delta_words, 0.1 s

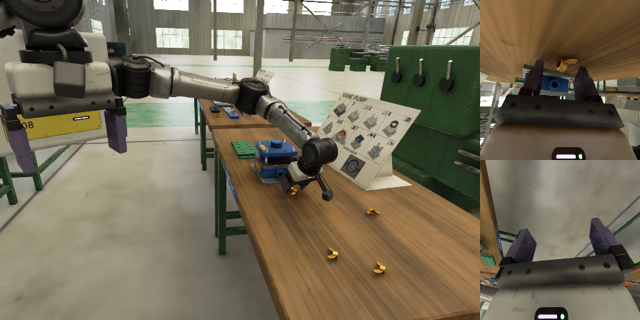R -203 125 349, 0 100 0, -72 0 -70, 94. L 180 408 855, -26 82 51, -89 0 -46, 54. Camera 1256, 1 36 93, 100 -2 0

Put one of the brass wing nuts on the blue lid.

R right 0 tipaway 0 L up 22 tipnear 2 cw 6 tipright 1
